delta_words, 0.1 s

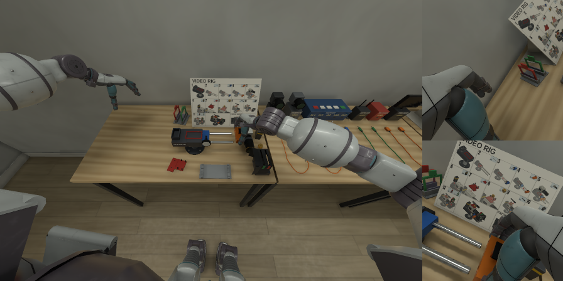R 152 596 478, -20 98 0, -2 0 100, 84, tips 21 1 155, 33 106 155, 9 106 154. L -460 490 630, 0 100 1, -54 1 -84, 119, tips 21 14 152, 30 -130 154, 6 -130 154. Base. Head 8 54. Camera 718, 0 81 59, 100 0 0

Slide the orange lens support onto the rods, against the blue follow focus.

R right 2 down 20 away 1 tipaway 0 close 15t501528501i499486499m500484497 L right 0 B500500500
